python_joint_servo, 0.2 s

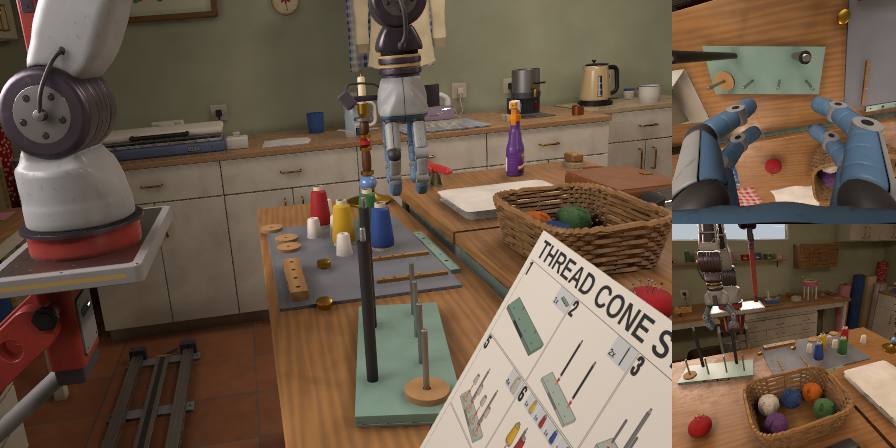R joints 7 24 115 -1 40 -88, 698 -65 264, 0 -1 -100, 16 99 -1, 60, tips 18 -38 147, 18 38 146, -18 39 147, -18 -38 146. Torso joints 523. Base. Camera 487 -947 458, 11 96 -27, 99 -14 -8
arm.servo_j([0.130, 0.421, 2.011, -0.014, 0.705, -1.531])
arm.gripper.move(0.060)
arm.move_thumb(0.018, -0.038, 0.147)
arm.move_index(0.018, 0.038, 0.146)
arm.move_middle(-0.018, 0.039, 0.147)
arm.move_ring(-0.018, -0.038, 0.146)
torso.move(0.523)
base.move(0.000, 0.000, 0.000)

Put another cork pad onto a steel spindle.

arm.servo_j([0.001, 0.460, 2.015, -0.003, 0.661, -1.279])
arm.move_thumb(0.018, -0.039, 0.147)
